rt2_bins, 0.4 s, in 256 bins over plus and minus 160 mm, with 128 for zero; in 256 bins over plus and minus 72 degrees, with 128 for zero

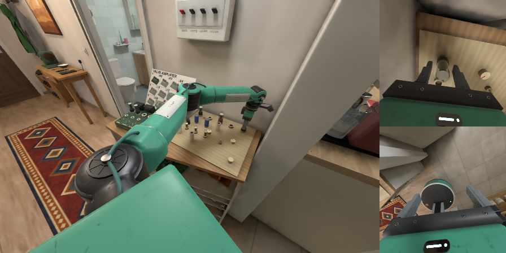R 551 -187 250, 0 0 -100, 0 -100 0, 110. L 757 334 61, 1 0 -100, -95 -30 0, 49. Base. Head 52 40. Camera 109 67 565, 47 60 -64, 79 -62 0

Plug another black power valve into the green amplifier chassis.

0 128 128 128 128 128 128 0 128 128 126 128 128 128 142 128 128 128 128 128
